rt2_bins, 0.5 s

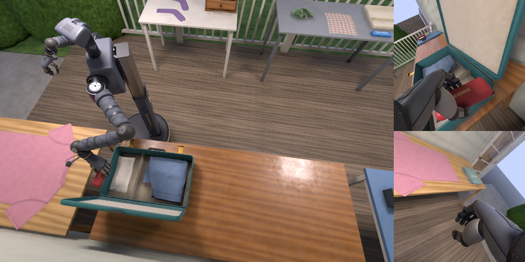R 440 -169 317, 0 0 -100, 95 30 0, 20, tips 15 29 124, 21 64 125, 4 64 125, -13 65 121, -27 67 109. L 171 628 186, 10 28 -96, 84 -54 -7, 53, tips 15 -10 124, 21 -79 126, 4 -78 126, -13 -78 121, -28 -77 109. Base. Camera -326 1096 1392, -11 -45 -88, -97 23 0

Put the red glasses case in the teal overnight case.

0 128 128 128 128 128 128 201 128 128 128 128 128 128 128 128 128 128 128 128 128 128 128 66 130 101 128 127 133 154 128 128 128 128 128 128 128 128 128 128 128 128 128 128 128 128 128 128
